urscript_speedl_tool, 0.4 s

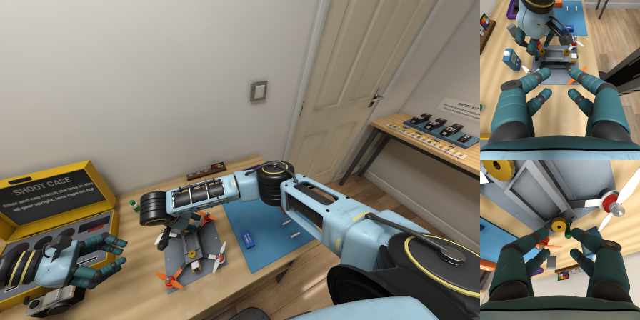R -191 557 285, 7 94 33, -97 -1 22, 31, tips 19 -24 131, 19 24 131, -19 24 131, -19 -24 131. L -318 467 144, 72 62 32, 41 0 -91, 26, tips 19 21 131, 19 -21 131, -19 -21 131, -19 21 131. Base. Camera 1455, 0 67 75, 100 0 0

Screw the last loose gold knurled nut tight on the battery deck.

speedl(in_tool([0.010, 0.027, -0.010, -0.80, -0.13, -1.96]), a=5) # right
rq_move(182) # right
set_thumb([0.000, 0.000, 0.000]) # right
set_index([0.000, 0.000, 0.000]) # right
set_middle([0.000, 0.000, 0.000]) # right
set_ring([0.000, 0.000, 0.000]) # right
speedl(in_tool([0.000, 0.000, 0.000, 0.00, 0.00, 0.00]), a=5) # left
rq_move(197) # left
set_thumb([0.000, 0.000, 0.000]) # left
set_index([0.000, 0.000, 0.000]) # left
set_middle([0.000, 0.000, 0.000]) # left
set_ring([0.000, 0.000, 0.000]) # left
set_base([0.000, 0.000, 0.000])
